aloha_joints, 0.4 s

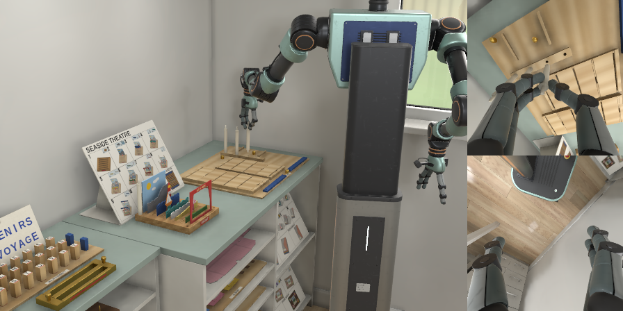R joints -58 6 126 4 -67 -16, 95 -255 70, 0 0 -100, 94 34 0, 126, tips 0 -75 146, 12 74 147, -12 74 147. L joints 30 27 60 21 -90 29, 556 475 168, 4 4 -100, -74 -67 -6, 3, tips 0 12 145, 12 -9 147, -12 -8 147. Torso joints 917. Base. Camera -1953 240 882, 94 11 -32, 12 -99 0
[0.530, 0.467, 1.045, 0.368, -1.573, 0.508, 0.03, 0.000, 0.012, 0.145, 0.012, -0.009, 0.147, -0.012, -0.008, 0.147, -1.016, 0.109, 2.192, 0.063, -1.173, -0.280, 1.00, 0.000, -0.075, 0.146, 0.012, 0.074, 0.147, -0.012, 0.074, 0.147, 0.917, 0.000, 0.000, 0.000]

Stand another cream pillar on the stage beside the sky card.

[0.472, 0.540, 1.098, 0.458, -1.570, 0.262, 0.00, 0.000, 0.003, 0.141, 0.012, -0.002, 0.144, -0.012, -0.001, 0.144, -1.016, 0.110, 2.192, 0.064, -1.173, -0.280, 1.00, 0.000, -0.075, 0.146, 0.012, 0.074, 0.147, -0.012, 0.074, 0.147, 0.917, 0.000, 0.000, 0.000]
